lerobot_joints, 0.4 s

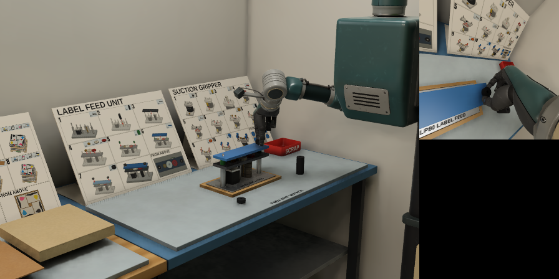R joints 41 39 -53 110 18 -102 86, 543 -178 135, 1 1 -100, 76 -65 1, 9, tips 14 29 124, 16 64 125, 7 43 72, -10 40 64, -21 39 58. Torso joints 769. Base. Camera -529 1175 597, 67 -70 -26, -72 -69 0
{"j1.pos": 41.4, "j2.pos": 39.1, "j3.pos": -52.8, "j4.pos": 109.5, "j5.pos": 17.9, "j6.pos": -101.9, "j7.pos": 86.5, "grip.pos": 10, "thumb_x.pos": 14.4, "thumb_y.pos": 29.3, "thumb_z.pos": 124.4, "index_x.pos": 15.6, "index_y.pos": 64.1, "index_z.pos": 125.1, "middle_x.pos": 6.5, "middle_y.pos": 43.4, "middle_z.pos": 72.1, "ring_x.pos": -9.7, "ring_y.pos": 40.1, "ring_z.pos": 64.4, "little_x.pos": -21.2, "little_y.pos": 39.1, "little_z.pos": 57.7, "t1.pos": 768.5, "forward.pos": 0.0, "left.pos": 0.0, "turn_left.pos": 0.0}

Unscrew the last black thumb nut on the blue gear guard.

{"j1.pos": 40.7, "j2.pos": 49.7, "j3.pos": -53.3, "j4.pos": 112.9, "j5.pos": 28.5, "j6.pos": -77.8, "j7.pos": 60.9, "grip.pos": 0, "thumb_x.pos": 16.5, "thumb_y.pos": 45.4, "thumb_z.pos": 119.2, "index_x.pos": 17.6, "index_y.pos": 49.8, "index_z.pos": 120.9, "middle_x.pos": 6.5, "middle_y.pos": 43.5, "middle_z.pos": 68.1, "ring_x.pos": -9.7, "ring_y.pos": 40.1, "ring_z.pos": 60.5, "little_x.pos": -20.8, "little_y.pos": 39.6, "little_z.pos": 54.1, "t1.pos": 768.5, "forward.pos": -0.1, "left.pos": 0.0, "turn_left.pos": 0.0}
